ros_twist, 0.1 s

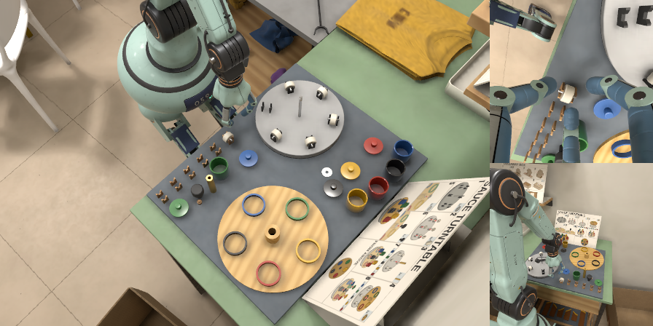R 240 -47 95, -1 -4 -100, 100 -9 0, 36, tips 0 -26 147, 23 13 147, -23 13 147. Base. Camera 797 -463 1171, -36 27 -89, 71 70 -7

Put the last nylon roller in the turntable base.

twist: {linear: {x: -0.009, y: -0.083, z: -0.073}, angular: {x: -0.02, y: -0.03, z: 0.11}}
gripper: {position: 0.036}
thumb: {thumb_x: 0.000, thumb_y: 0.000, thumb_z: 0.000}
index: {index_x: 0.000, index_y: 0.000, index_z: 0.000}
middle: {middle_x: 0.000, middle_y: 0.000, middle_z: 0.000}
cmd_vel: {linear: {x: 0.000, y: 0.000}, angular: {z: 0.00}}
